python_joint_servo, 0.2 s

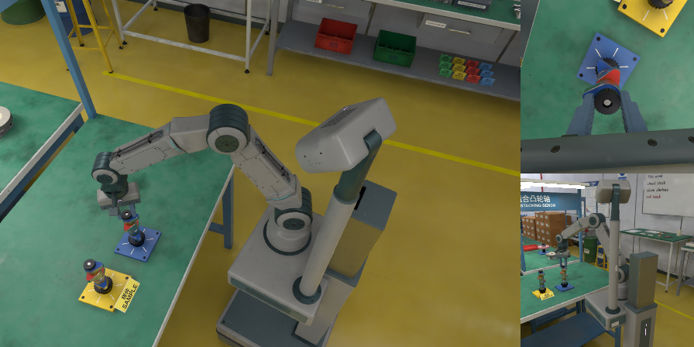R joints -26 26 3 96 -1 58 75, 511 246 193, -1 1 -100, 72 70 0, 31. Torso joints 542. Base. Camera -96 639 1221, 25 -57 -79, -88 -46 6
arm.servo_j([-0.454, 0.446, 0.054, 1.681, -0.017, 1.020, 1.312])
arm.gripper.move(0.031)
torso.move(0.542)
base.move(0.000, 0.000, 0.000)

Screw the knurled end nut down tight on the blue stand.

arm.servo_j([-0.533, 0.450, -0.051, 1.675, 0.034, 1.025, 1.750])
arm.gripper.move(0.000)
